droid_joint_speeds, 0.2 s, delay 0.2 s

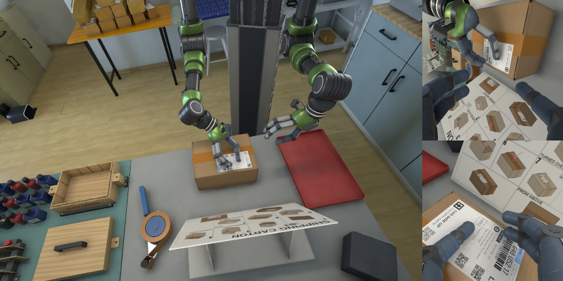R joints -20 -2 85 51 -75 9, 487 76 921, 57 63 -53, 82 -45 36, 36, tips 0 -32 147, 12 20 146, -12 21 146. L joints 21 -15 121 13 -104 -79, 406 205 1013, 39 -70 -60, -29 53 -80, 59, tips 0 39 146, 12 -38 146, -12 -38 147. Torso joints 776. Base. Camera 885 227 1611, -53 -30 -79, -36 93 -11

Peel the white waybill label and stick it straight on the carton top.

[0.23, 0.06, -0.02, -0.01, -0.20, -0.12, 0.77, 0.000, 0.019, -0.002, 0.000, 0.000, 0.000, 0.000, 0.000, 0.000, 0.00, 0.00, 0.00, 0.00, 0.00, 0.00, 0.53, 0.000, 0.000, 0.000, 0.000, 0.000, 0.000, 0.000, 0.000, 0.000, 0.000, 0.000, -0.001, 0.00]
